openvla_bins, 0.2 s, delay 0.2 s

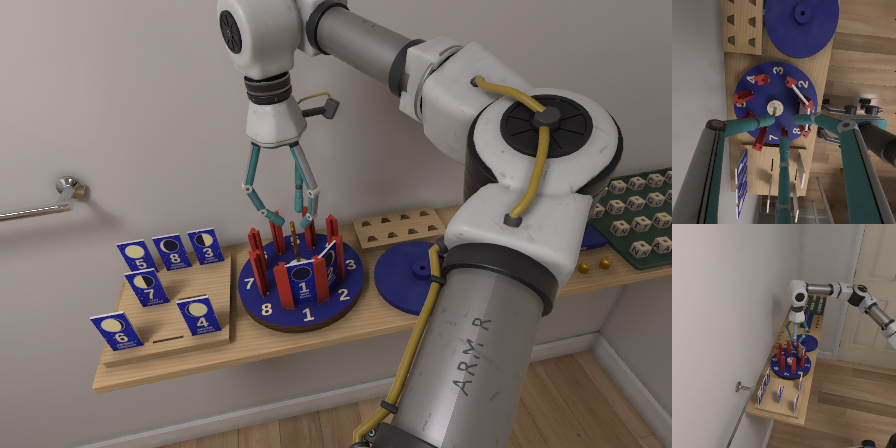R -69 -14 664, 9 77 63, -24 63 -74, 33, tips 0 -23 200, 20 11 200, -19 12 199. Base. Camera 592, -7 -77 -64

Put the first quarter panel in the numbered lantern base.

91 130 148 136 148 149 47 128 128 128 128 128 128 128 128 128 128 128 128
